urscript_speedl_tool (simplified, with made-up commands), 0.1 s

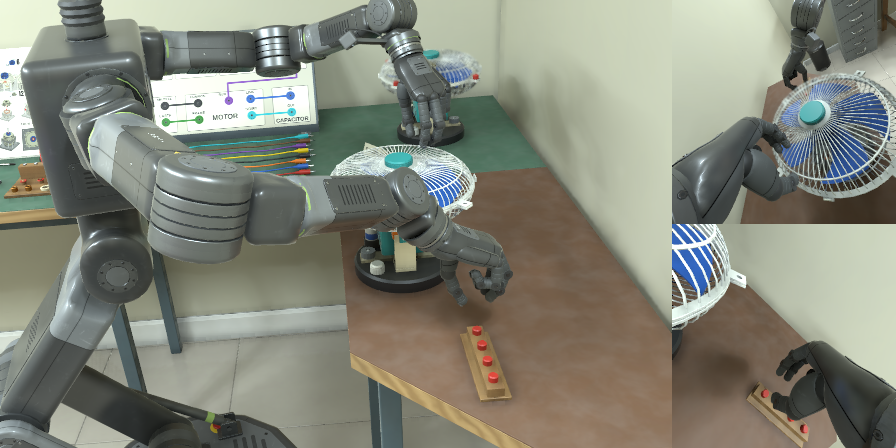R 162 598 875, 9 100 2, 97 -9 21, 25, tips 15 27 124, 24 67 125, 6 67 125, -10 41 66, -21 40 59. L 115 465 1193, 0 100 0, -45 0 89, 39, tips 15 -20 124, 24 -74 125, 6 -75 125, -10 -40 66, -21 -39 60. Camera 688, -3 47 88, 100 7 0

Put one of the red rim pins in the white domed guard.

right: speedl(in_tool([-0.016, -0.016, 0.160, -0.10, -0.01, 0.10]), a=5)
right: rq_move(187)
right: set_thumb([0.000, 0.000, 0.000])
right: set_index([0.000, 0.000, 0.000])
right: set_middle([0.000, 0.000, 0.000])
right: set_ring([0.000, 0.000, 0.000])
right: set_little([0.000, 0.000, 0.000])
left: speedl(in_tool([0.000, 0.000, 0.000, 0.00, 0.00, 0.00]), a=5)
left: rq_move(150)
left: set_thumb([0.000, 0.000, 0.000])
left: set_index([0.000, 0.000, 0.000])
left: set_middle([0.000, 0.000, 0.000])
left: set_ring([0.000, 0.000, 0.000])
left: set_little([0.000, 0.000, 0.000])
